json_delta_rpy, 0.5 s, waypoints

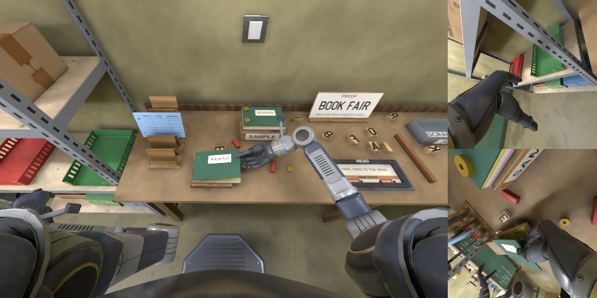R 434 -53 89, -19 98 0, 20 5 -98, 0, tips 14 39 124, 17 53 124, 5 52 125, -12 47 119, -28 50 109. L 227 543 85, -7 34 -94, -85 -51 -13, 96, tips 15 12 123, 21 -106 124, 4 -106 125, -13 -107 122, -28 -104 102. Base. Head 0 56. Camera 104 0 627, 56 0 -83, 0 -100 0

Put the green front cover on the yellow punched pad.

{"right": {"position": {"x": 4.2, "y": -0.8, "z": -1.3}, "rotation": {"roll": 0.1, "pitch": 0.0, "yaw": 0.0}, "thumb": {"thumb_x": 0.4, "thumb_y": 30.8, "thumb_z": -14.9}, "index": {"index_x": 3.0, "index_y": -18.0, "index_z": -8.0}, "middle": {"middle_x": -0.2, "middle_y": -9.2, "middle_z": -4.9}, "ring": {"ring_x": 0.3, "ring_y": -1.6, "ring_z": -0.9}, "little": {"little_x": 0.1, "little_y": 0.0, "little_z": 0.0}}, "left": {"position": {"x": -0.1, "y": 0.1, "z": -0.1}}}
